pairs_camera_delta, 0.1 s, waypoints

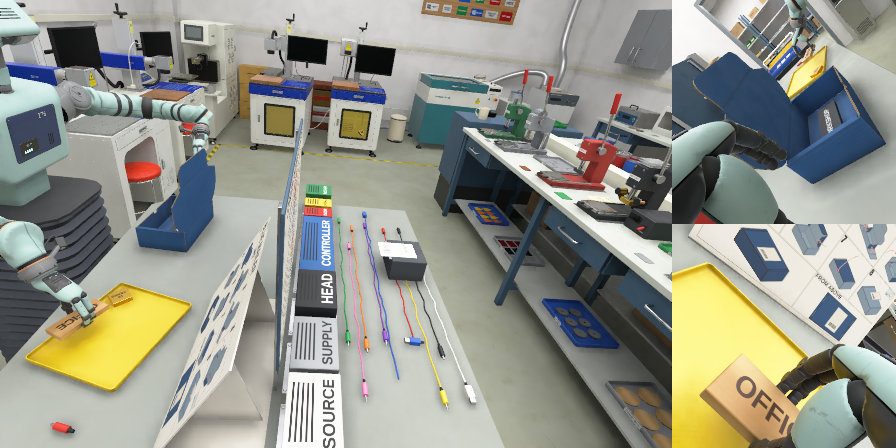R -568 203 769, -10 86 51, 92 27 -28, 40, tips 12 13 105, 18 65 105, 3 66 105. L -528 -234 1344, -4 96 28, -29 -28 91, 76, tips 13 5 104, 18 -83 105, 4 -84 106. Base. Camera 1538, 11 -86 -51

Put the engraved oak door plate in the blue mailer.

R: position x=+4 y=-47 z=+6 rotation rx=+0.3 ry=+1.4 rz=+0.8 grip=-15 thumb thumb_x=+1 thumb_y=+21 thumb_z=-5 index index_x=-1 index_y=-14 index_z=-3 middle middle_x=+0 middle_y=-8 middle_z=-2 | L: position x=+0 y=+0 z=+0 rotation rx=+0.0 ry=+0.2 rz=-0.4 grip=+1 thumb thumb_x=+0 thumb_y=+0 thumb_z=+0 index index_x=+0 index_y=+0 index_z=+0 middle middle_x=+0 middle_y=+0 middle_z=+0 | base forward=+0 left=+0 turn_left=+0.0
